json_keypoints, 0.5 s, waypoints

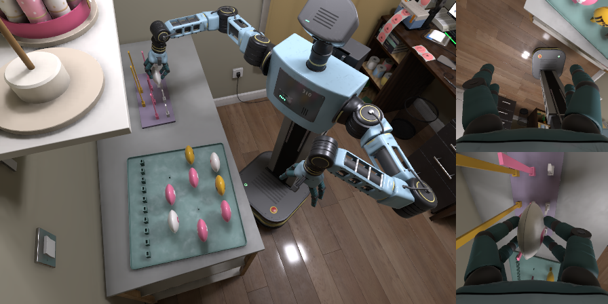R 318 -627 208, 23 -11 -97, -85 47 -26, 32, tips 19 -24 131, 19 24 131, -19 25 131, -19 -25 131. L 345 222 320, 0 0 -100, 0 -100 0, 112, tips 19 66 131, 19 -66 131, -19 -66 131, -19 66 131. Base. Camera 802 298 1157, -38 -35 -86, -71 70 3
{"right": {"points": [290.6, -613.7, 324.0, 340.5, -639.4, 214.7, 296.0, -615.0, 201.3], "thumb": [18.8, -24.2, 130.6], "index": [18.6, 24.5, 130.8], "middle": [-18.6, 25.2, 130.8], "ring": [-18.6, -24.7, 130.9]}, "left": {"points": [345.0, 222.0, 440.2, 344.8, 156.1, 320.2, 344.7, 287.8, 320.1], "thumb": [18.6, 66.1, 131.0], "index": [18.6, -66.1, 131.0], "middle": [-18.6, -66.1, 131.0], "ring": [-18.6, 66.1, 131.0]}, "base": [0.0, 0.0, 0.000]}

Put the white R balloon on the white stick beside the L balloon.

{"right": {"points": [250.3, -683.1, 316.2, 293.7, -706.2, 205.1, 262.1, -688.9, 195.4], "thumb": [18.6, -17.2, 128.3], "index": [18.6, 11.2, 127.0], "middle": [-18.6, 12.7, 126.9], "ring": [-18.6, -11.6, 127.3]}, "left": {"points": [345.0, 221.7, 440.1, 344.8, 155.9, 320.1, 344.7, 287.6, 320.1]}, "base": [0.0, 0.1, 0.000]}
